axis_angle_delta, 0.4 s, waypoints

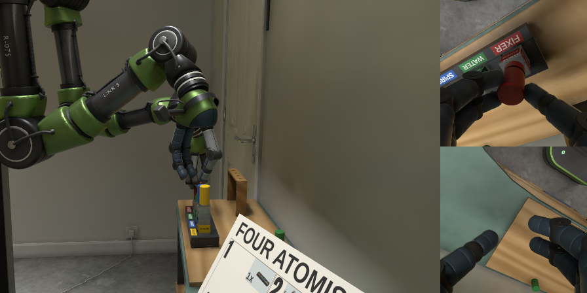R 421 -339 1076, 0 0 -100, -57 82 0, 28, tips 0 -23 145, 12 22 146, -12 22 147. L 472 84 945, 5 -11 -99, 59 81 -6, 17, tips 0 17 145, 12 -17 146, -12 -17 146. Base. Camera 346 -1087 1251, 16 97 -16, 99 -15 3

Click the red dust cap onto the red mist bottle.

right position: 0.0 -0.1 0.0; rotation: 0.27 -0.56 -0.78 0.6; gripper: 2.8; thumb: 0.0 0.0 0.0; index: 0.0 0.0 0.0; middle: 0.0 0.0 0.0
left position: 0.0 0.0 -0.5; rotation: -0.53 -0.84 0.01 0.4; gripper: 0.2; thumb: 0.0 -0.9 -0.3; index: 0.0 0.8 -0.3; middle: 0.0 0.9 -0.3
base: 0.0 0.0 0.0
